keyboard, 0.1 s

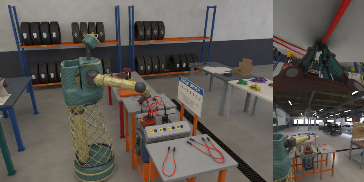R 42 1098 2388, -39 70 60, -84 0 -54, 15. Base. Camera 1128, 0 37 93, 100 1 0

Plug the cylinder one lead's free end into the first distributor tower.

> r2 x15
